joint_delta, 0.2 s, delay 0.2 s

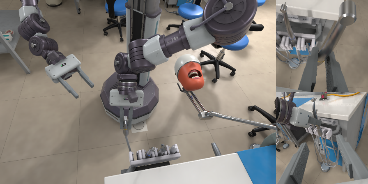R joints 49 16 -85 72 -14 17 -139, 509 169 910, 11 95 -30, 99 -10 5, 56. L joints 56 50 -103 103 -25 -75 145, 517 358 847, 61 43 -67, 57 -82 0, 16. Torso joints 834. Camera 671 483 1364, -49 -29 -82, -58 82 5

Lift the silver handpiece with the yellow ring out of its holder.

R473486521472528507513500 L677490281613658546358484
